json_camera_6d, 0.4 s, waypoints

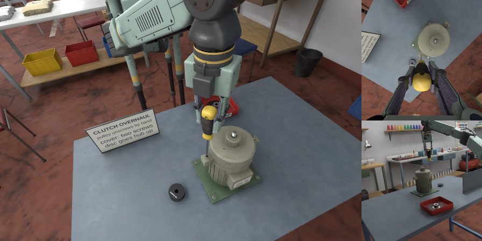R 65 -3 400, 8 67 73, 87 31 -38, 31. Base. Camera 628, -8 -67 -74
{"arm": {"position": [0.065, -0.003, 0.400], "rotation": [0.484, -0.670, 0.563, 0.872, 0.310, -0.379], "gripper": 0.031}, "base": [0.000, 0.000, 0.000]}

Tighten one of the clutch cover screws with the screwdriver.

{"arm": {"position": [0.063, -0.001, 0.403], "rotation": [0.977, -0.201, 0.075, 0.198, 0.714, -0.671], "gripper": 0.022}, "base": [0.000, 0.000, 0.000]}
